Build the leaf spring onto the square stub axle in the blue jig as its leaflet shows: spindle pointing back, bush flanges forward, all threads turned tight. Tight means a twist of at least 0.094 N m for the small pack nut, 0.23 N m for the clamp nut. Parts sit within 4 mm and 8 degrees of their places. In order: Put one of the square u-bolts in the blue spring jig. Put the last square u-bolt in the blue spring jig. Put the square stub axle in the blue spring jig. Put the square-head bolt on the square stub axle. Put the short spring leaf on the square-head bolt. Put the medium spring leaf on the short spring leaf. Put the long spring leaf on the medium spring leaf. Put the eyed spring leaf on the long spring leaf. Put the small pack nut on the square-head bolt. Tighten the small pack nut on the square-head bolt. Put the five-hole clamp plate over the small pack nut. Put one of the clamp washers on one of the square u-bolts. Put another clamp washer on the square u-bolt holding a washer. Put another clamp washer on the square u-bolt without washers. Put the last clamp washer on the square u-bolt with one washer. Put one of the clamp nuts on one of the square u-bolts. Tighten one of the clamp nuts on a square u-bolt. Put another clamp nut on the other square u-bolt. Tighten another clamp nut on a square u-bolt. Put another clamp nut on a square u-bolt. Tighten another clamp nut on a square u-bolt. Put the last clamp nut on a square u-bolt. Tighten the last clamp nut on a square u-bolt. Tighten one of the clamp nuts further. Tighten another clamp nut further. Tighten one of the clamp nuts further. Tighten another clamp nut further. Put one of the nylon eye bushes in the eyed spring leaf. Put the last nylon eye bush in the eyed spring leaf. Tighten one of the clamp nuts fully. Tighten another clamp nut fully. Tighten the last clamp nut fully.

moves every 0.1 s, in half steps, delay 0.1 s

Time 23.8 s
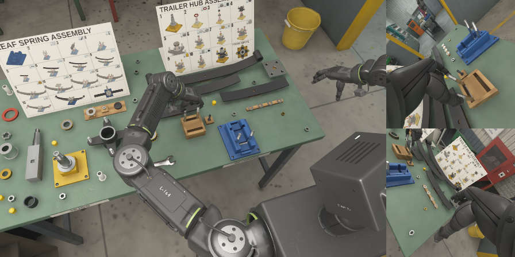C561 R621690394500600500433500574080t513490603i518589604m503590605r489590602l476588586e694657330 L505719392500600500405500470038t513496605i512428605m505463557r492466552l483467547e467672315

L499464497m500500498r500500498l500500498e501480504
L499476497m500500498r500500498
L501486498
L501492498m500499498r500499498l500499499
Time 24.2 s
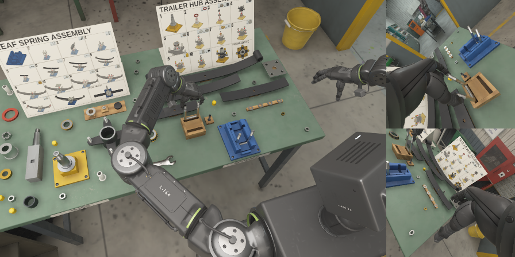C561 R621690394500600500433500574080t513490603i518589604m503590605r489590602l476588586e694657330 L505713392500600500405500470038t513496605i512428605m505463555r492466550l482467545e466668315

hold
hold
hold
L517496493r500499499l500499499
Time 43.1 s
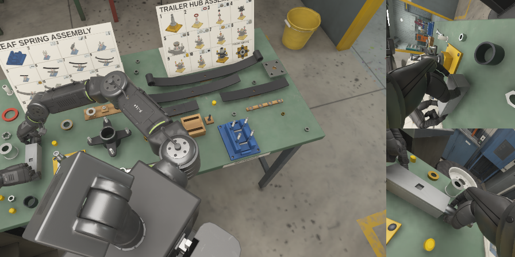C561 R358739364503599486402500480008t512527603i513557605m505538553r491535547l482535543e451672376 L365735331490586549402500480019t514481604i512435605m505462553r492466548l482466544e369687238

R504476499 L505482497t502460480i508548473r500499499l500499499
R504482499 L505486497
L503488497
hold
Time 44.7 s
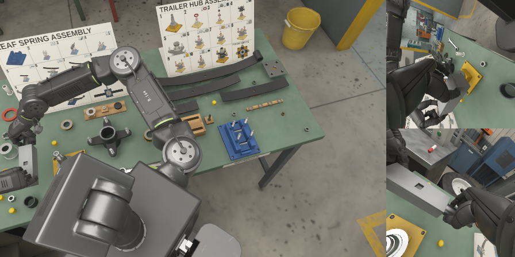C561 R369712350504599487404500472008t513527603i513557605m505538553r491535547l482535543e460654383 L379709317485587548404500471020t514481604i513436605m505462553r492465547l482465543e366675220

R517462480498456499500 L567464500499460497500e497472489
R517462480498456499500 L568462503501458498500e496468499
R517464478498456499500 L566462504501458498500
R517464480498456499500e478508489 L565462508501458496500
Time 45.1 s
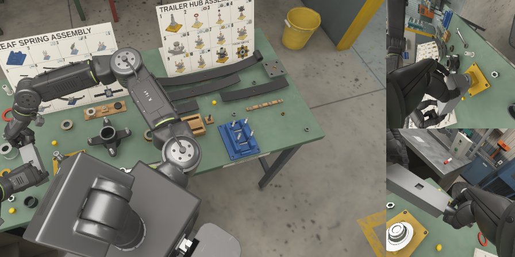C561 R372707347508599488414501449008t513527603i513557605m505538553r491535547l482535543e460655383 L389703318474587542415500448019t513481604i513435605m505462553r492465547l482465543e366670217

R517464480499456497500e473504485 L562462511501458496500
R517464480499456497500e474502483 L560462515501458498500
R515464480498456499500e472498481 L557464518501458498500
R514466481498458499500 L552464521501462498500
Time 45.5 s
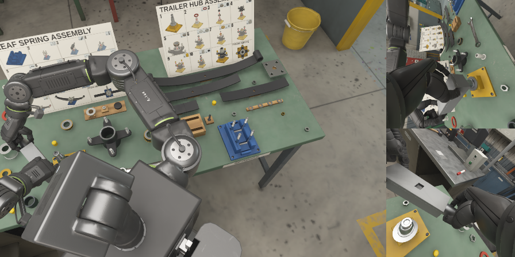C561 R375702344513599490431501428008t513527603i513557605m505538553r491535547l482535543e457656381 L399698320465587534431500427019t513481604i513435605m505462553r492465547l482465543e365664222

R511472487498472499500 L538472514501474498500
R507482492500486500500t506537478i510457471r500501500
L511490499500496500500
R501492496
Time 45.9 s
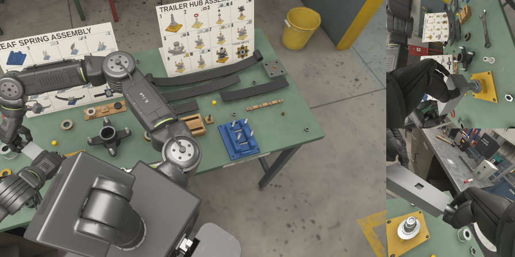C561 R376699342514599492443501418008t513527603i513557605m505538553r491535547l482535543e454656379 L404695322461588528443501418019t513481604i513435605m505462553r492465547l482465543e365662231

hold
hold
B497496495
B491489485
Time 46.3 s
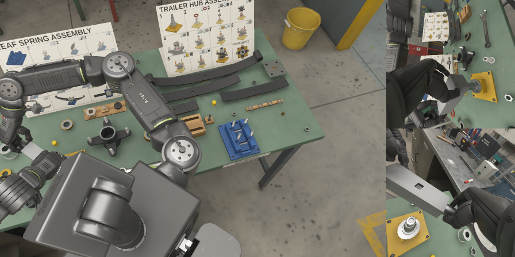C561 R376699342514599492443501418008t513527603i513556605m505538553r491536547l482535543e454656379 L404695322461588528443501418020t513481604i513435605m505462553r492465547l482465543e365662231

B485481475
B479473465
B473466456
B468461448
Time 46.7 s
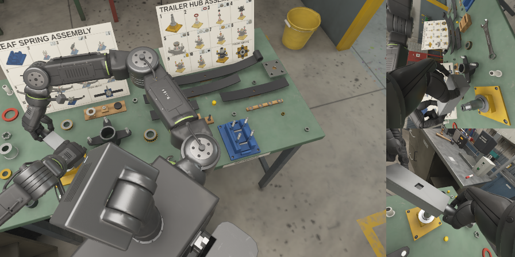C561 R394699354514599491437502423008t513527603i513556605m505538553r491536547l482535543e472655384 L420695332464588531437501423020t513481604i513435605m505462553r492465547l482465543e372662243

B464457441
B460453436
B458450433
L508492496 B456448430
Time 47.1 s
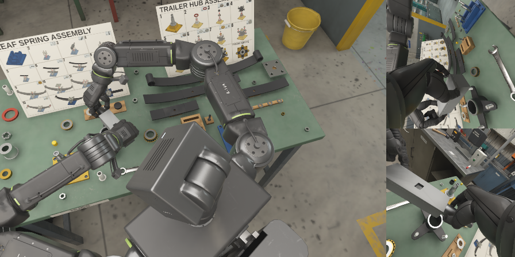C561 R437699376512599488424502435008t513526603i513556605m505538553r491536547l482535543e516655391 L458695350470588537424501435020t513481604i513435605m505462553r492465547l482465543e393662269

B456448429
B456449430
B458451433
B461454438
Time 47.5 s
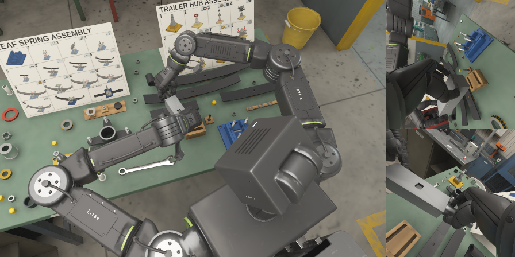C561 R491699391509599486412501453008t513526603i513556605m505538553r491536547l482535543e571655389 L506695361478588543412501453019t513481604i513435605m505462553r492465547l482465543e425662296

B465458444
B469463450
B475469458
B481475468
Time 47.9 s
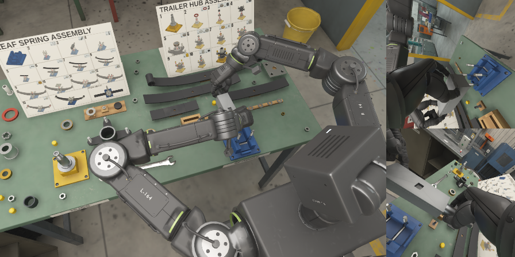C561 R534699394506599485405501468008t513526603i513556605m505538553r491536547l482535543e614656379 L544694362485588546405500468019t513481604i513435605m505462553r492465547l482465543e455662312

B487483478
B493491488
hold
hold
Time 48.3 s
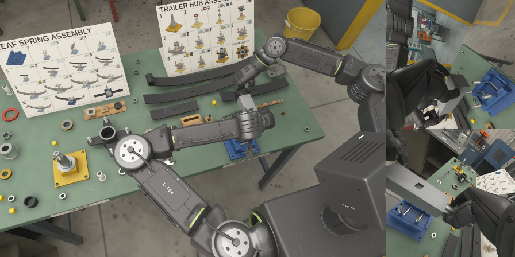C561 R549699394505599485404501474008t513526603i513556605m505538553r491536547l482535543e632656372 L558694361488588547404500474019t513481604i513435605m505462553r492465547l482465543e468662317

hold
hold
hold
hold
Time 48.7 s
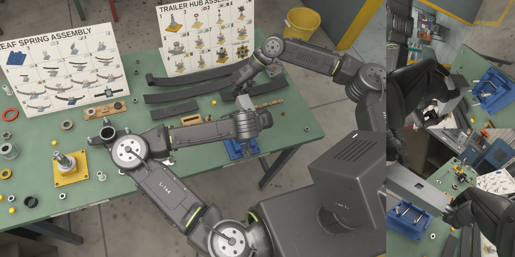C561 R548699394506599484404502473008t513526603i513556605m505538553r491536547l482535543e632656372 L556695361488588546404501474019t513481604i513435605m505462553r492465547l482465543e468662317

Rt504538478
hold
hold
hold
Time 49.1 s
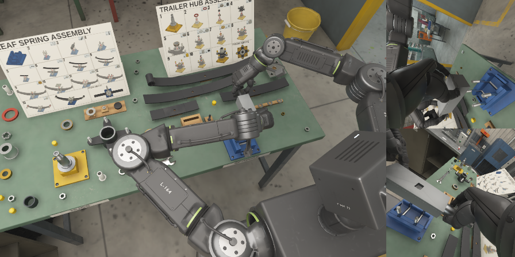C561 R548699394506599484404501474008t513527603i513556605m505538553r491536547l482535543e632656372 L556695361488588546404501474019t513481604i513435605m505462553r492465547l482465543e468662317

hold
R502506494 L502508494
R500522494 L500524492
R498540493 L499542491
R498548493 L499548491
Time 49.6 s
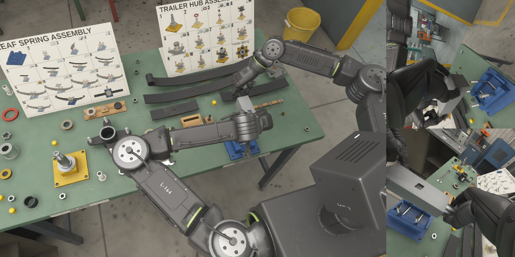C561 R548702394506599484404501474008t512527603i512556605m505538553r491536547l482535543e632657372 L556698361488588546404501473019t513481604i513435605m505462553r492465547l482465543e468663317

R498544493 L499544491
R500532494 L500534492
R499518496 L502520492
R499506496 L502508492
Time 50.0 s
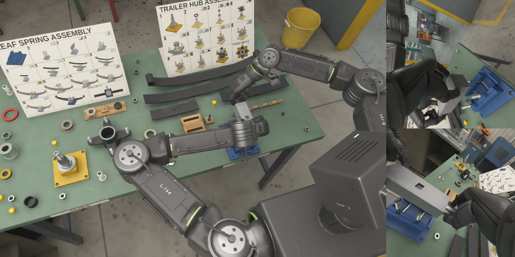C561 R548710393506599484404502474008t512527603i512556605m505538553r491536547l482535543e632661372 L556706360488588546404501474019t513481604i513435605m505462553r492465547l482465543e467669316

L502500494
hold
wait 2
R501494496
hold
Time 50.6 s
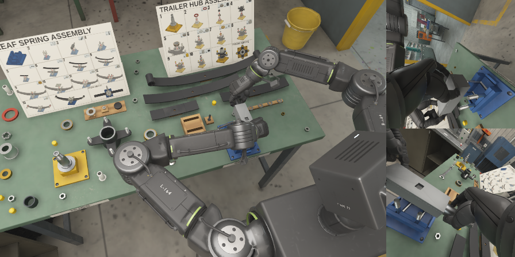C561 R548712393506599485404502474008t512527603i512556605m505538553r491536547l482535543e632662372 L556707360488588546404501473019t513481604i513435605m505462553r492465547l482465543e467670315

hold
hold
R499496497501498498500 L501500496503500499500
R498500499503498497500 L501504496503498497500
R496504499 L501508496
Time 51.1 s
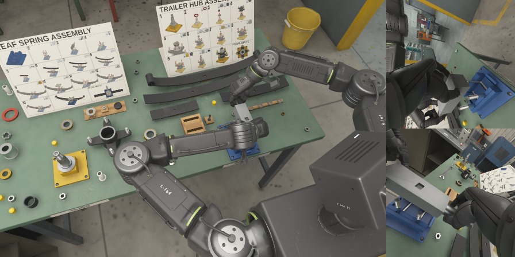C561 R548712393506599485404502473008t512527603i512556605m505538553r491536547l482535543e632662372 L556707360488588547404501473019t513481604i513435605m505462553r492465547l482465543e467671315

R499504497 L501508496
R499508497e491502501 L501510496
R501508498 L502510494e501506498
R501504498 L502506494e499504497
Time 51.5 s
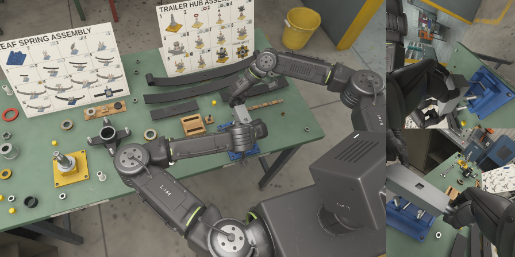C561 R548714393508599486404504473008t512527603i512556605m505538553r491536547l482535543e631663373 L556710360489587547404503472019t513481604i513435605m505462553r492465547l482465543e467673315

L502500494e499502497
hold
hold
hold
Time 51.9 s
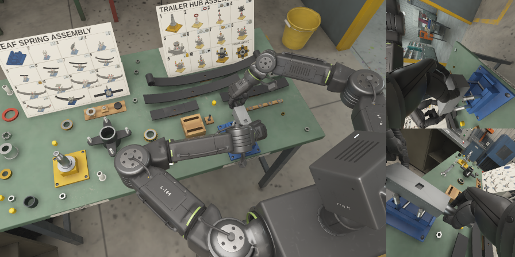C561 R548716393508599486404504473008t513527603i512556605m505538553r491536547l482535543e631663373 L556711360489587547404503472019t513481604i513435605m505462553r492465547l482465543e467674314

R499506496 L502506494
R499520496498500499500 L502520494500502500500
R499536496t505537479i510457470 L502536494
R499542497 L501544496
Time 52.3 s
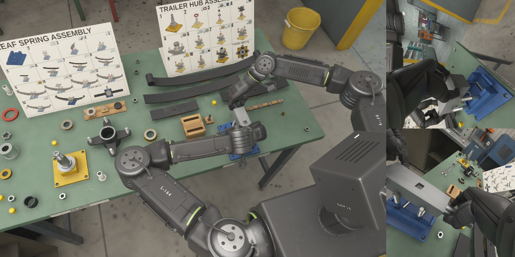C561 R548719393508599485404504473008t512527603i512556605m505538553r491536547l482535543e630664373 L556714360489587547404503472019t513481604i513435605m505462553r492465547l482465543e467675314

R501542498 L501544496
R501538498 L502540494
R501530496 L502534494
R501524496 L502528494e501514496
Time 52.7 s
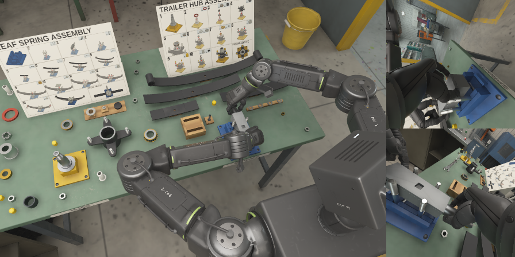C561 R547726393508598485404504473008t513526603i513556604m505538553r491536547l482535543e629669372 L556722360489588547404503472019t513481604i513435605m505462553r492465547l482465543e467681313

R499520496 L502524494e501512496
R499518496 L502522494e501510496
R499516497 L501520496
R501516498 L501518496
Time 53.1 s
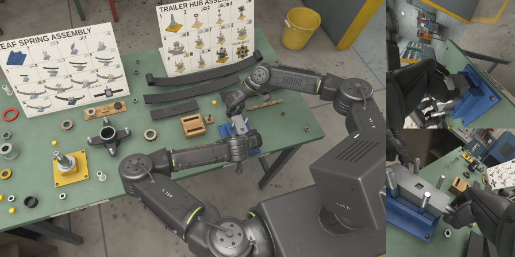C561 R547732393508598485404504473008t513526603i513556604m505538553r491536547l482535543e628672372 L556728360489587547404503472019t513481604i513435605m505462553r492465547l482465543e468684312

R501512496 L502516494
R501510496 L502512494
R501504496 L502508494
R501500498
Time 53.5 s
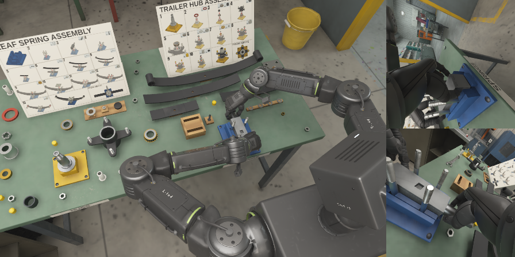C561 R547736393508598485404504473008t513527603i513556604m505538553r491536547l482535543e628674372 L556731360489588547404503472019t513481604i513435605m505462553r492465547l482465543e468686311

hold
hold
hold
L501494496
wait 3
Lt502464484i506544479r500499500
